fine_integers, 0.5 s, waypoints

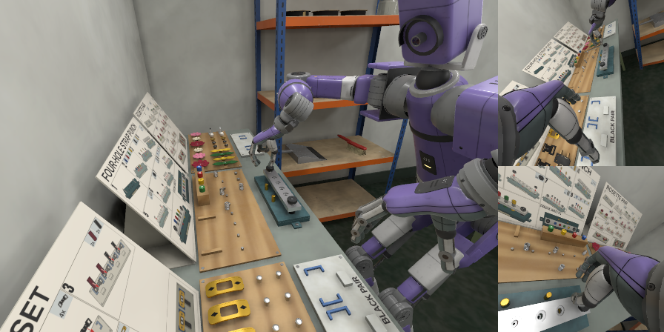R 490 -206 94, 1 0 -100, 83 -56 0, 30, tips 15 24 124, 24 70 125, 6 69 125, -10 40 66. L 411 315 186, 0 -1 -100, -59 81 -1, 96, tips 15 12 123, 21 -106 124, 4 -106 125, -13 -107 122. Base. Camera 696 554 478, -18 -88 -45, -98 21 -3
48952,-20553,9402,-27785,-14658,-129,3011,1469,2421,12404,2392,6988,12506,629,6877,12499,-990,4010,6590,41128,31480,18567,-9737,29854,-105,9600,1501,1201,12308,2111,-10568,12423,400,-10623,12529,-1255,-10690,12154,0,0,0

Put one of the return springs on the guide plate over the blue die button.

58945,-13397,9425,-25002,-19009,-97,1128,1576,3353,12258,2343,6351,12458,632,6264,12397,-992,4021,6468,41129,31479,18565,-9737,29856,-111,9600,1500,1200,12308,2112,-10567,12423,400,-10621,12530,-1256,-10690,12154,-19,-3,-4
